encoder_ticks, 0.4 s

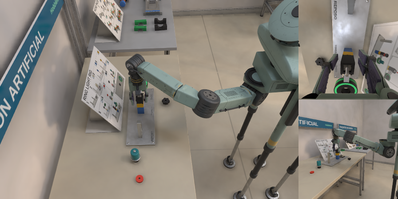R joints -36 112 87 77 69 98 -133, 800 -49 985, 0 0 -100, 100 0 0, 58. Torso joints 618. Camera 759 851 1979, -1 -67 -74, -100 6 -4
1640,3318,3036,2919,2838,3162,536,58,618

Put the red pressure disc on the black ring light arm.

1542,3324,3021,2881,2840,3190,533,58,619
